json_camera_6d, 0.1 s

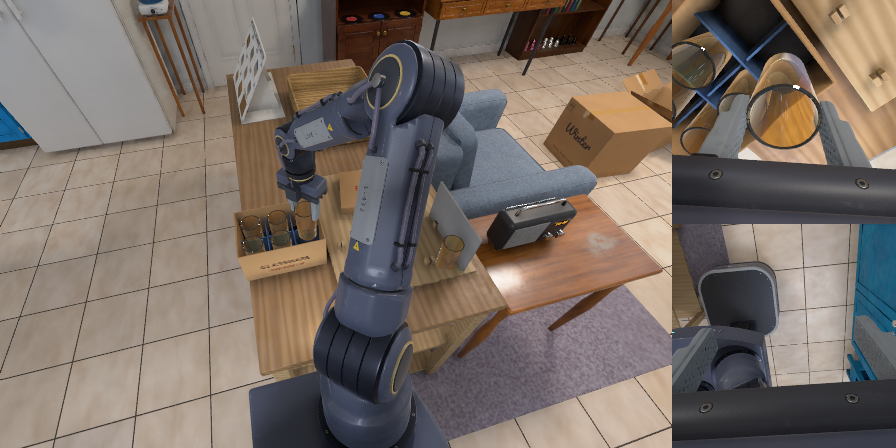R 465 369 6, 0 62 78, 25 76 -60, 110. L -79 -35 819, 0 62 78, 86 39 -31, 54. Base. Head 76 52. Camera 828, 0 -62 -78
{"right": {"position": [0.465, 0.369, 0.006], "rotation": [0.969, -0.193, 0.153, 0.246, 0.761, -0.600], "gripper": 0.110}, "left": {"position": [-0.079, -0.035, 0.819], "rotation": [0.504, -0.676, 0.537, 0.864, 0.395, -0.313], "gripper": 0.054}, "base": [0.000, 0.000, 0.000], "head": [1.322, 0.901]}

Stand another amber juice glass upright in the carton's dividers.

{"right": {"position": [0.465, 0.369, 0.006], "rotation": [0.969, -0.192, 0.154, 0.246, 0.761, -0.601], "gripper": 0.110}, "left": {"position": [-0.079, -0.005, 0.856], "rotation": [0.504, -0.677, 0.537, 0.864, 0.395, -0.312], "gripper": 0.044}, "base": [0.000, 0.000, 0.000], "head": [1.322, 0.901]}
